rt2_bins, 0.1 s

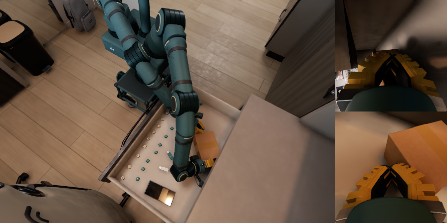R 247 534 42, -8 84 -54, 89 31 34, 0. L 385 658 53, -69 60 -41, 29 -29 -91, 0. Camera 639 516 974, -37 -20 -90, -54 84 4

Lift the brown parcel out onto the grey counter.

0 128 127 131 128 128 128 255 128 127 131 128 128 128 255
